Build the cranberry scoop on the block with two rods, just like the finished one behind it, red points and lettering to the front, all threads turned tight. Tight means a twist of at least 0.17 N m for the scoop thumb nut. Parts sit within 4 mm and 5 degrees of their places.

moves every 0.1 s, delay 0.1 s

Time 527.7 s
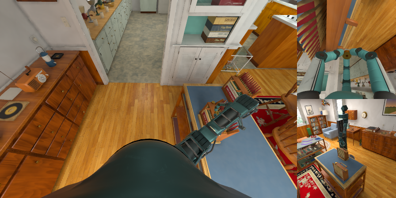C554 R613651326488594532402483511019t500483652i516509652m485509652e553623278

R519512458480479488500i490491494m510495495
R517515465483483490500t501508497i490491495m510495495
R514520475488488493500t501508497i490491495m510495495
R509519486493493496500i490491495m510495495
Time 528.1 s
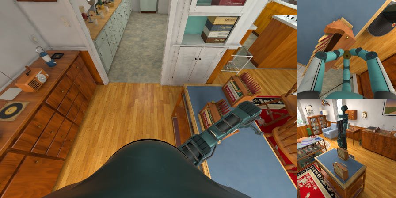C554 R621658309498600504401499486019t500483652i516509652m485509652e552626274

R505514495497497498500t501508496i490491494m510495495
R502509499499499499500t501508496i490491494m510495495
Rt501508496i490491494m510495495
Ri490491494m510495495
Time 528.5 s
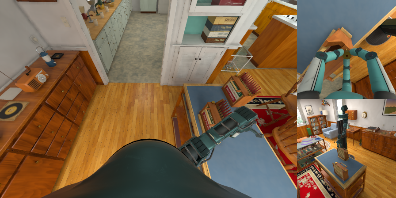C554 R624663306501600499402501481019t500483652i516509652m485509652e551627273

Ri490491494m510496495
Ri490491494m510496495
Ri490491494m510496495
R500500500i490491494m510496495
R501502500i490491494m510496495
R501504501i490491494m510496495
